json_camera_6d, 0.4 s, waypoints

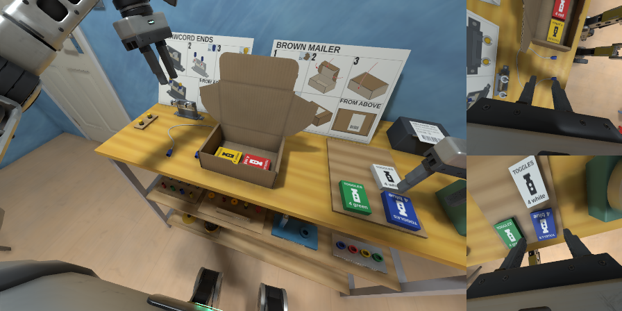R 414 78 336, 0 68 73, 92 29 -27, 74. L -171 -207 414, 23 72 65, -33 69 -65, 32. Base. Head 12 47. Camera 399, 0 -68 -73
{"right": {"position": [0.414, 0.078, 0.336], "rotation": [0.396, -0.670, 0.628, 0.918, 0.291, -0.269], "gripper": 0.074}, "left": {"position": [-0.171, -0.207, 0.414], "rotation": [0.916, 0.067, -0.395, -0.329, 0.688, -0.647], "gripper": 0.032}, "base": [0.000, 0.000, 0.000], "head": [0.211, 0.819]}

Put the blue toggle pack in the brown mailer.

{"right": {"position": [0.414, 0.126, 0.386], "rotation": [0.394, -0.670, 0.629, 0.919, 0.288, -0.268], "gripper": 0.074}, "left": {"position": [-0.171, -0.207, 0.414], "rotation": [0.916, 0.067, -0.395, -0.329, 0.688, -0.647], "gripper": 0.032}, "base": [0.000, 0.000, 0.000], "head": [0.212, 0.819]}
